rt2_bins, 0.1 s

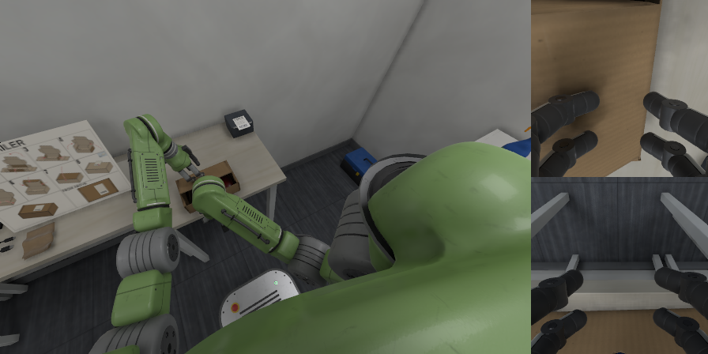R 425 -9 833, 28 0 -96, -2 100 0, 55, tips 18 -35 146, 18 35 146, -18 36 146, -18 -36 146. L 594 15 897, 7 -26 -96, 100 2 7, 33, tips 19 26 146, 18 -24 146, -18 -26 147, -18 26 146. Base. Camera 96 -33 1480, 49 -26 -83, -46 -89 0

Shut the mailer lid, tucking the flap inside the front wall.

0 127 128 140 128 131 128 145 128 128 128 128 128 128 128 128 128 128 128 128 126 128 125 128 128 128 180 128 128 128 128 127 129 128 128 128 128 128 128 128 128 128
